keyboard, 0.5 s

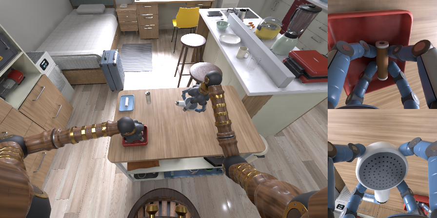R 179 723 590, -21 95 23, -68 3 -74, 87, tips 0 -54 178, 54 -1 178, 0 53 178, -53 -1 178. L -182 830 428, -3 94 34, -75 -24 62, 30, tips 0 25 177, 25 -1 177, 2 -24 176, -24 2 176. Base. Head 2 53. Camera 861, 0 80 60, 100 0 0

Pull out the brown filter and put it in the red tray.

R> x15 ring 0 1 0 L> f3 z9 thumb -1 13 4 index 15 -4 5 middle 3 -13 5 ring -13 3 4
